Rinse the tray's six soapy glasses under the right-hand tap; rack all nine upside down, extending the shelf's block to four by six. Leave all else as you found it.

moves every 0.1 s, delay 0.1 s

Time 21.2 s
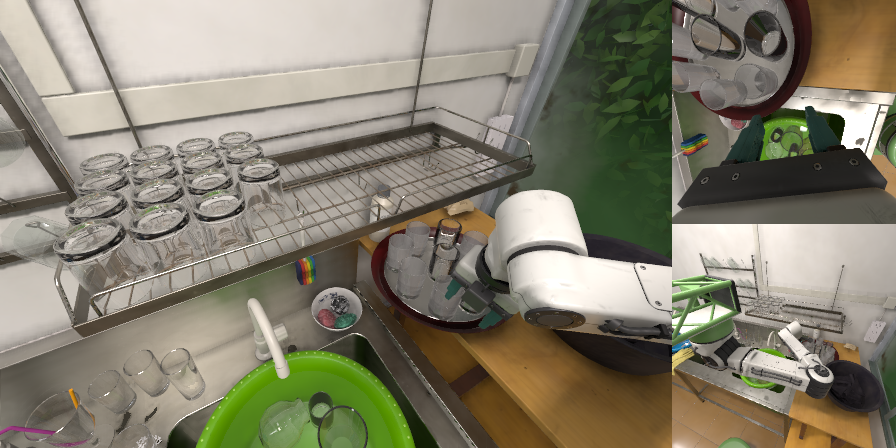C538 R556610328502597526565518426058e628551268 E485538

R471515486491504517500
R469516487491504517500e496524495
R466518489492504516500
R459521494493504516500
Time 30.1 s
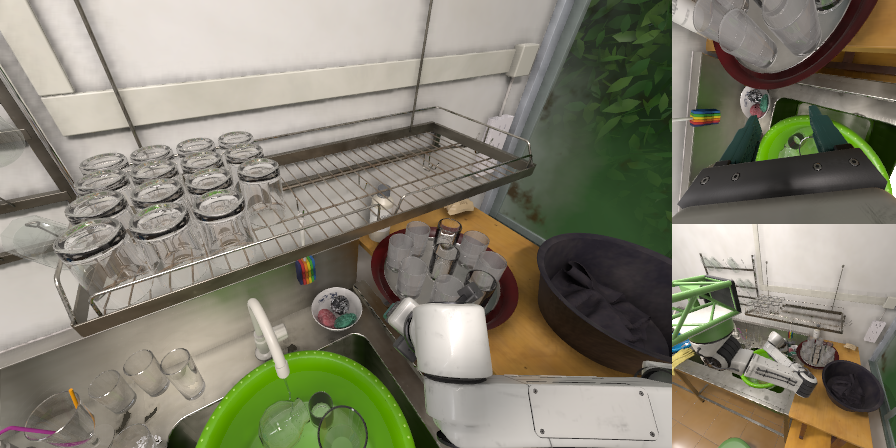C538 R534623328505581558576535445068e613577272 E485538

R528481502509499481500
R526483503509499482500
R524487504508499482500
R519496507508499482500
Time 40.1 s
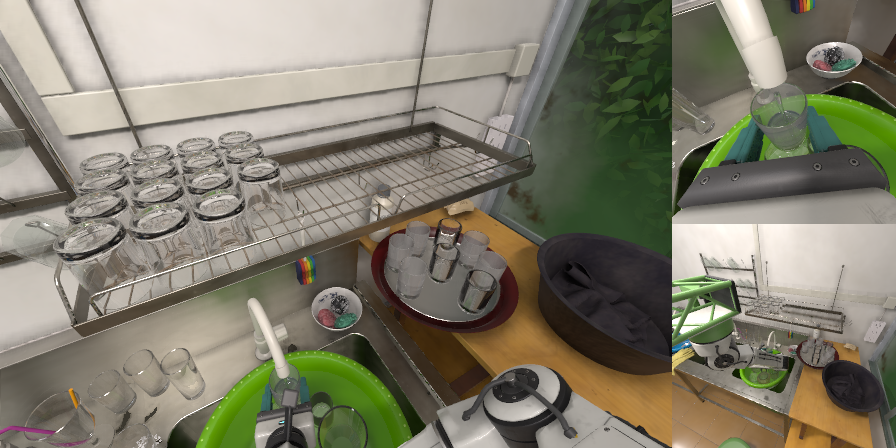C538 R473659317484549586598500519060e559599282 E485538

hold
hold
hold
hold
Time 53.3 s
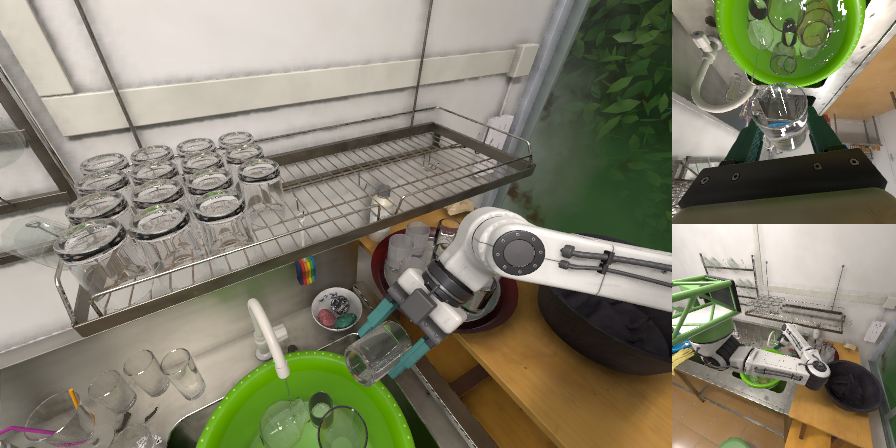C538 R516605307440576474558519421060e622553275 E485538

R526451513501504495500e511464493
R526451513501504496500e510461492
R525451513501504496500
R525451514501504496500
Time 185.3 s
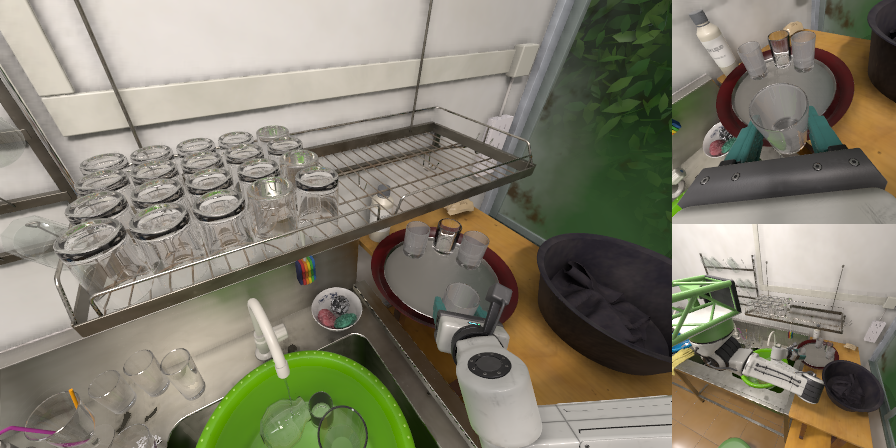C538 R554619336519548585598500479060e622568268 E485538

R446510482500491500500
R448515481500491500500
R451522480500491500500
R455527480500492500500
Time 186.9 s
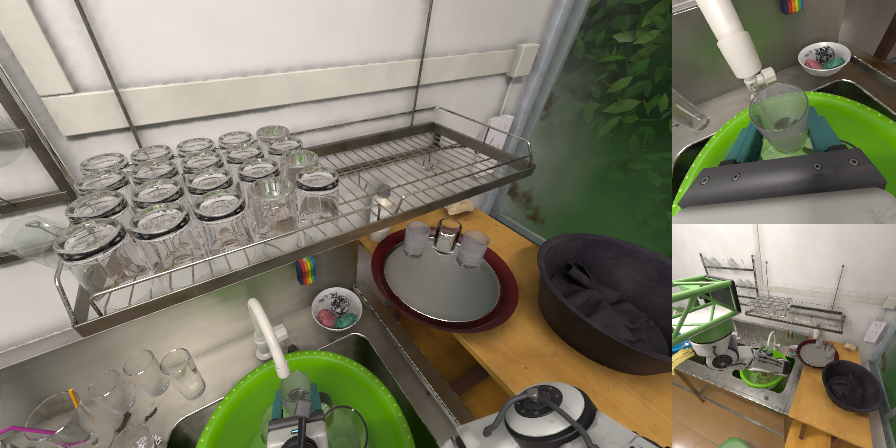C538 R477660315484548586598500518060e564602278 E485538

hold
hold
hold
hold
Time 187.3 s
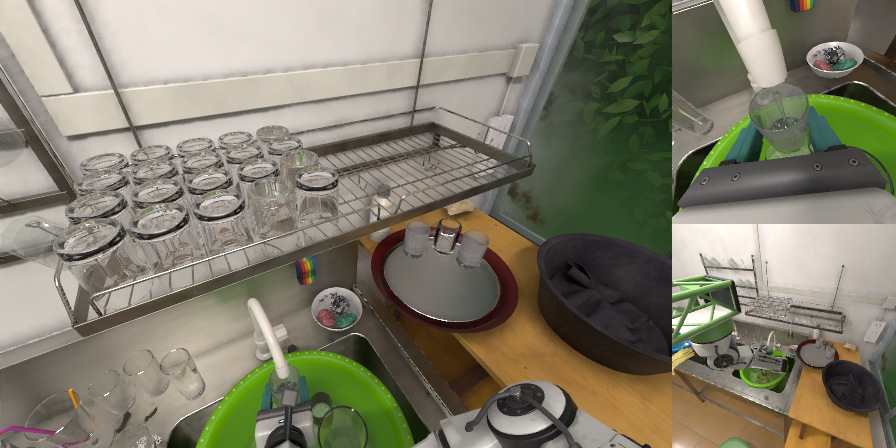C538 R473661318484548586598500518060e560602279 E485538

hold
R500498501
hold
hold
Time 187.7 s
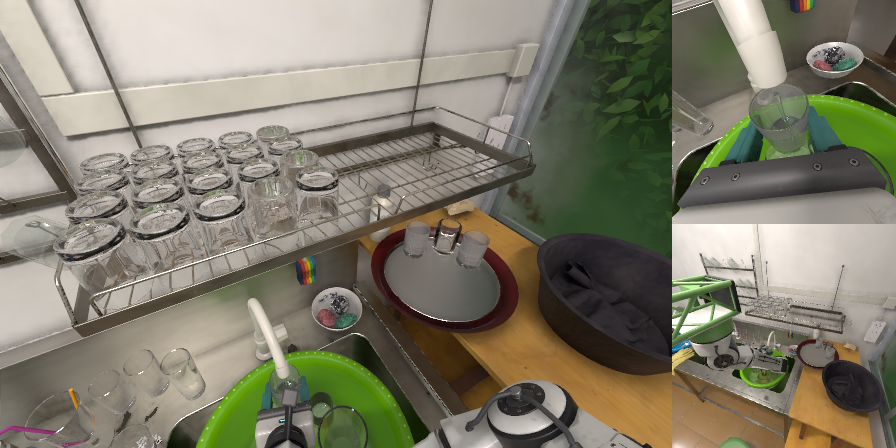C538 R473660318484548586598500518060e560602279 E485538

hold
hold
hold
hold
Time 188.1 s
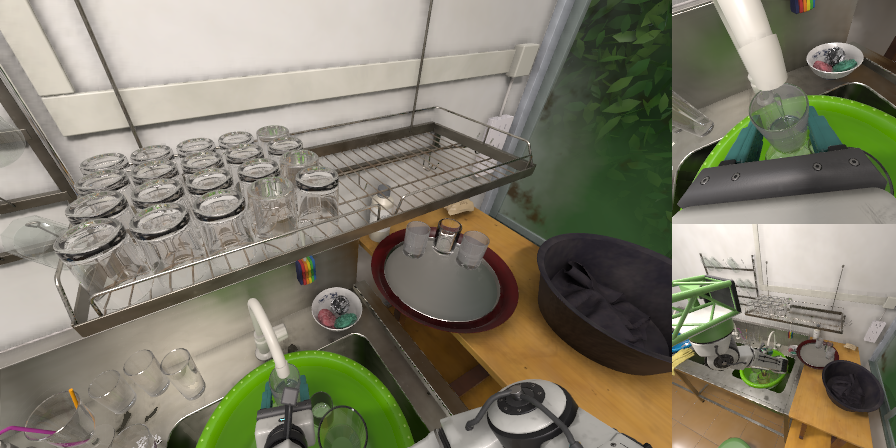C538 R473660318484548586598500518060e560602279 E485538

hold
hold
hold
hold
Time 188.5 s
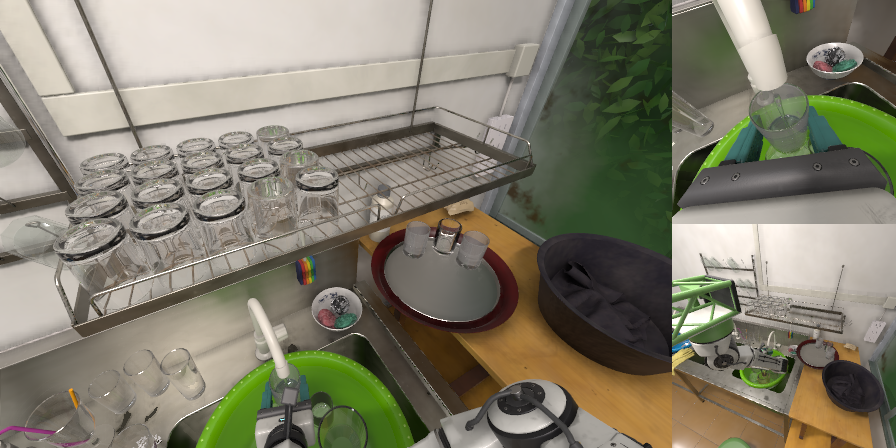C538 R473660318484548586598500518060e560602279 E485538

hold
hold
hold
hold
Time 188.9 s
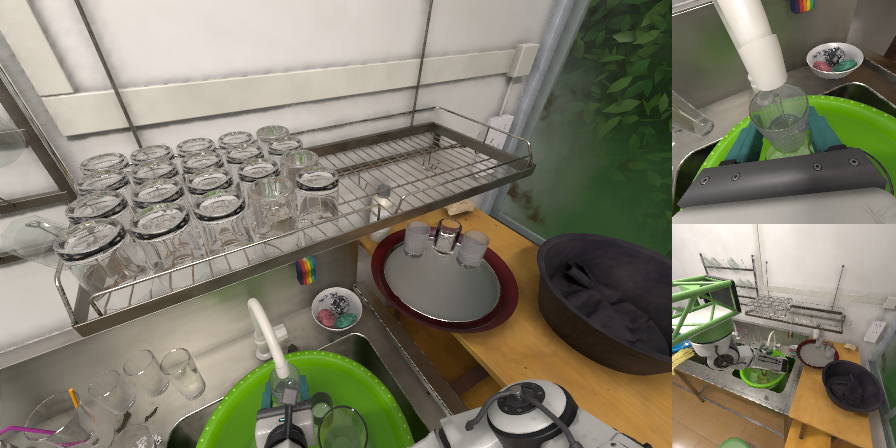C538 R473660318484548586598500518060e560602279 E485538

hold
hold
hold
hold
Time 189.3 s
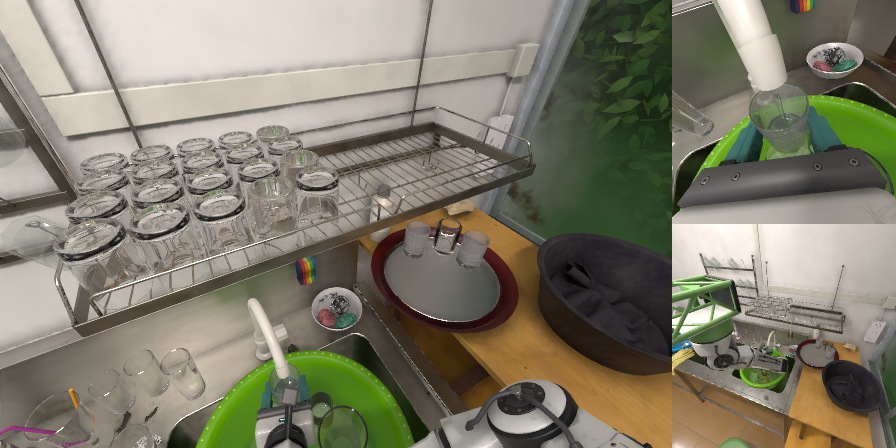C538 R473660318484548586598500518060e560602279 E485538

hold
hold
hold
hold
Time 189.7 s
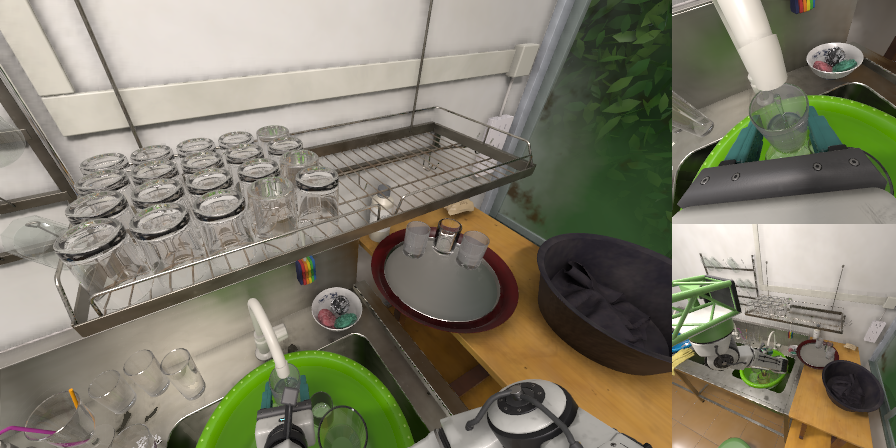C538 R473660318484548586598500518060e560602279 E485538

hold
hold
hold
hold
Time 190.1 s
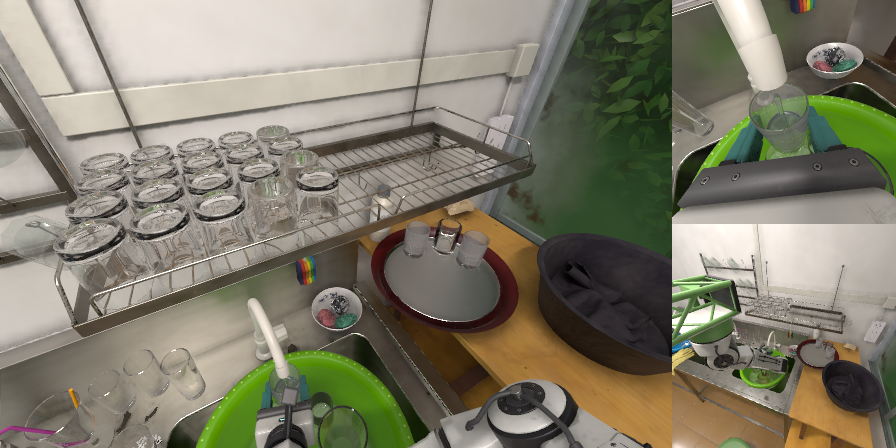C538 R473660318484548586598500518060e560602279 E485538

hold
hold
hold
hold
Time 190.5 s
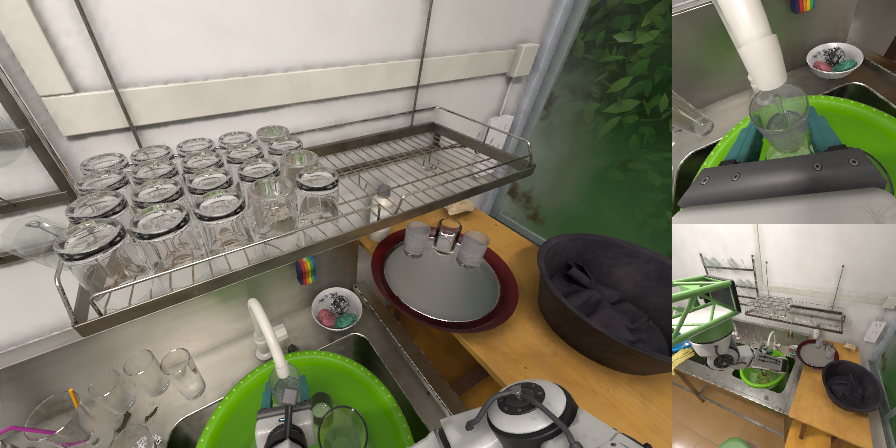C538 R473660318484548586598500518060e560602279 E485538

hold
hold
hold
hold
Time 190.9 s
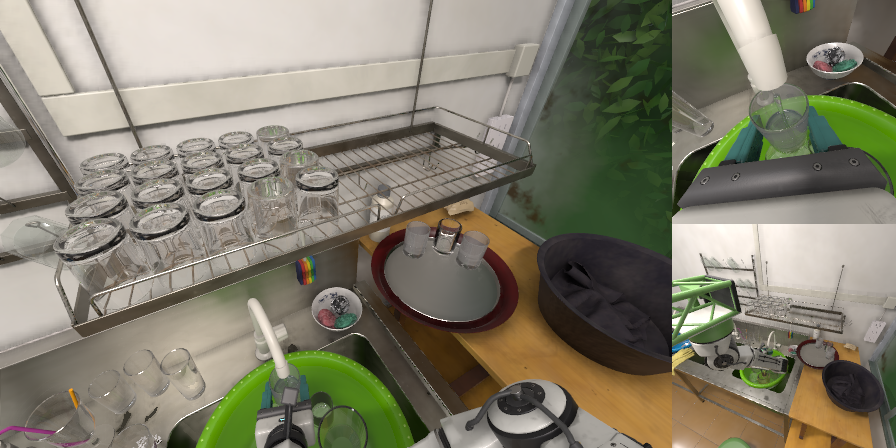C538 R473660318484548586598500518060e560602279 E485538

hold
hold
hold
hold
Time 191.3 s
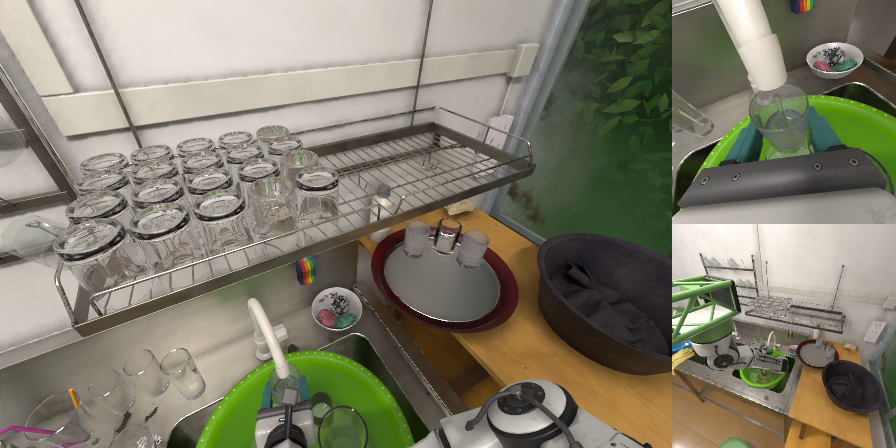C538 R473660318484548586598500518060e560602279 E485538

hold
hold
hold
hold
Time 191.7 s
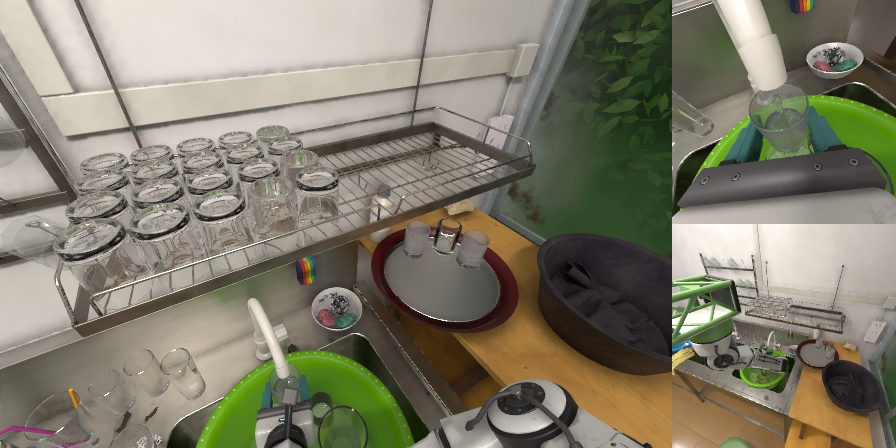C538 R473660318484548586598500518060e560602279 E485538

hold
hold
hold
hold
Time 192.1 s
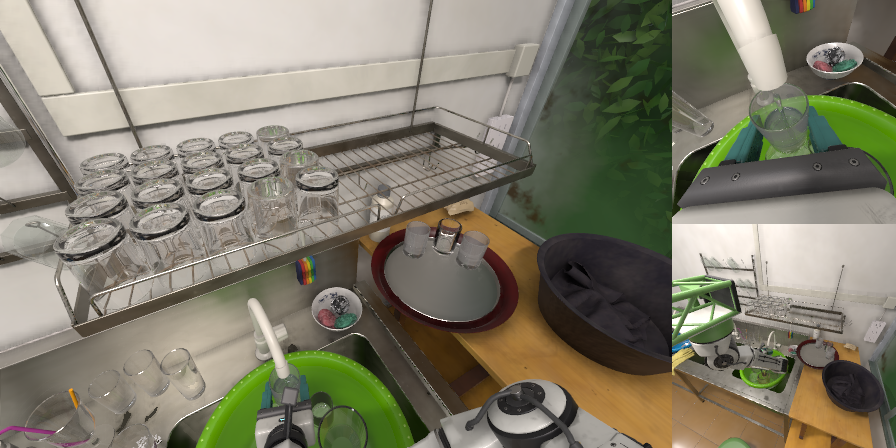C538 R473660318484548586598500518060e560602279 E485538

hold
hold
hold
hold
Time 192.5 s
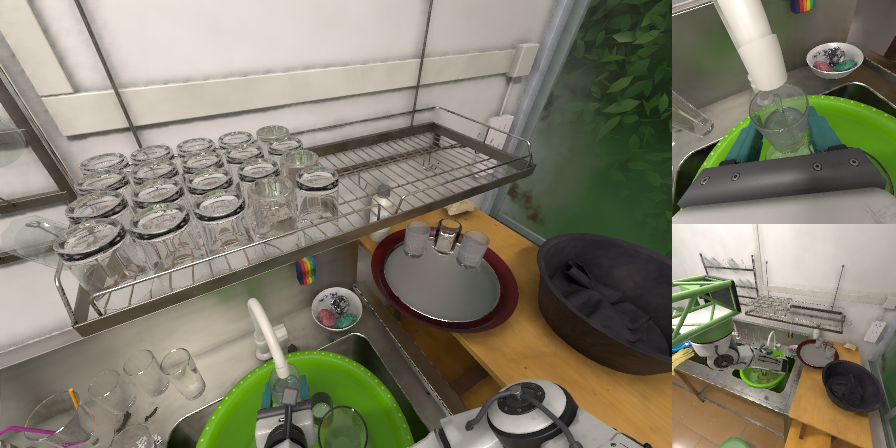C538 R473660318484548586598500518060e560602279 E485538

hold
hold
hold
hold
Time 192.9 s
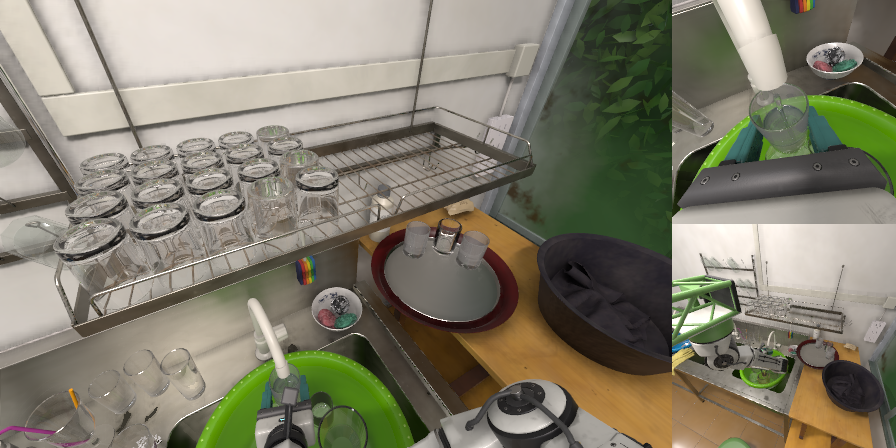C538 R473660318484548586598500518060e560602279 E485538

hold
hold
hold
hold
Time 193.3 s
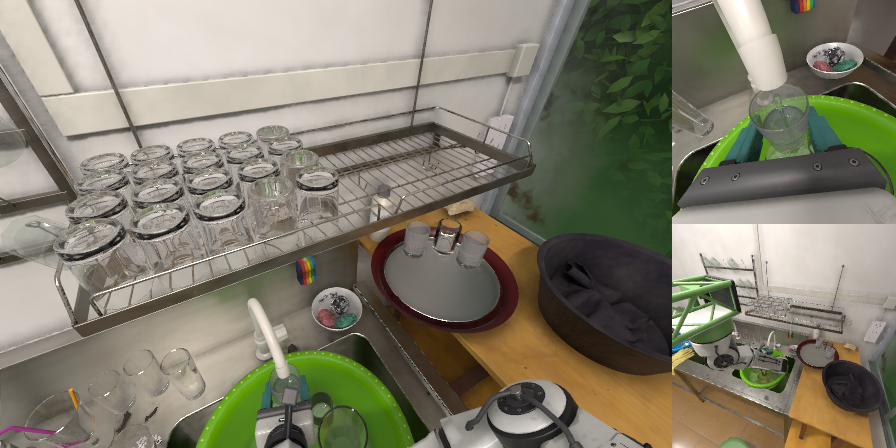C538 R473660318484548586598500518060e560602279 E485538

hold
hold
hold
hold
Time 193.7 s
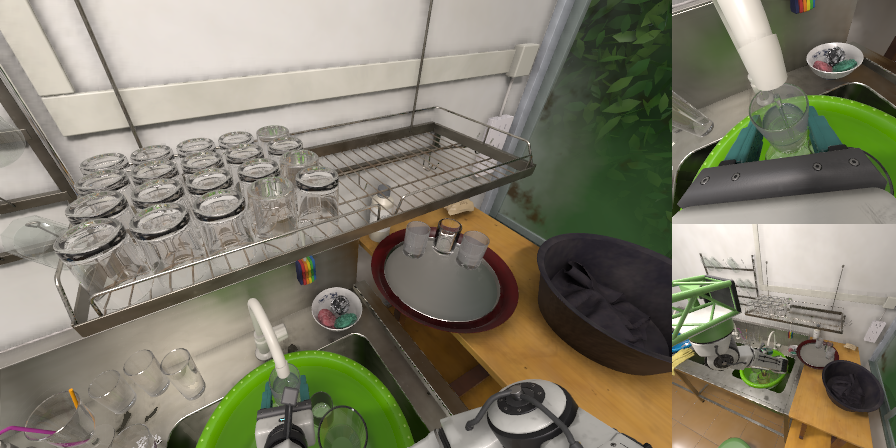C538 R473660318484548586598500518060e560602279 E485538

hold
hold
hold
hold
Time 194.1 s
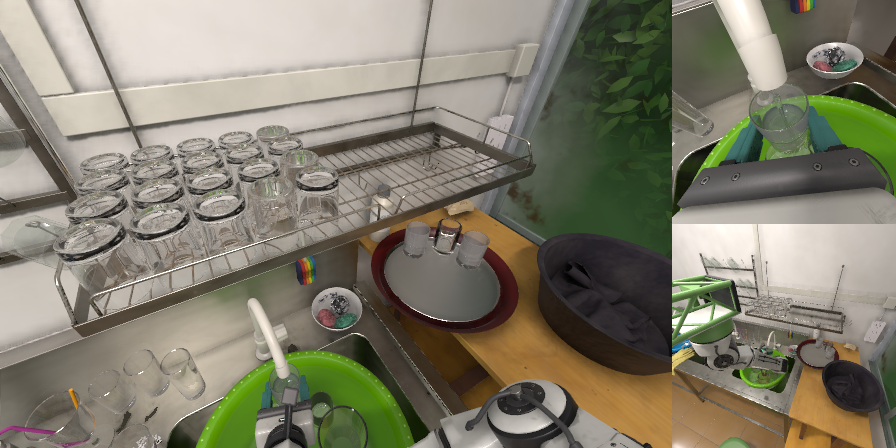C538 R473660318484548586598500518060e560602279 E485538

hold
hold
hold
hold
